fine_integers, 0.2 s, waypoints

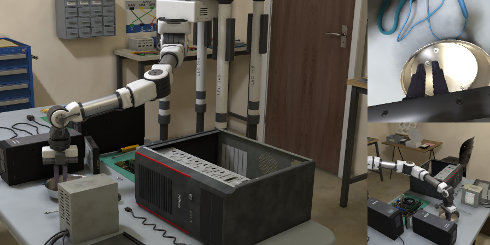R 883 52 33, 4 2 -100, -79 61 -2, 13. Base. Camera 1935 1401 731, -75 -60 -28, -63 78 1
88294,5166,3260,-13685,27811,29,1300,0,0,0

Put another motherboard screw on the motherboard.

88299,5160,3183,-13681,27815,28,1000,-2,1,0
